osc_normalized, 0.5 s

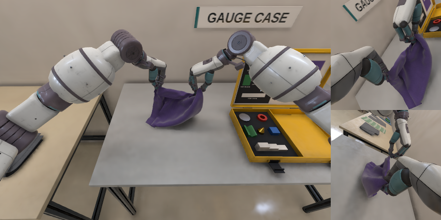R 755 -152 187, 1 3 -100, 26 96 3, 0, tips 21 44 154, 31 60 154, 10 59 154. L 783 37 196, 4 -2 -100, -79 61 -4, 0, tips 20 -51 151, 26 -69 154, 5 -65 153. Base. Head 0 45. Camera 211 0 593, 71 0 -70, 0 -100 0

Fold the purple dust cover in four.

[-0.356, 0.097, 0.603, -0.008, 0.007, 0.027, 1.00, 0.000, 0.000, 0.000, 0.000, 0.000, 0.000, 0.000, 0.000, 0.000, -0.426, 0.121, 0.587, 0.013, 0.000, 0.016, 1.00, 0.000, 0.000, 0.000, -0.003, 0.008, -0.004, 0.000, 0.000, 0.000, 0.000, 0.000, 0.000, 0.000, 0.000]
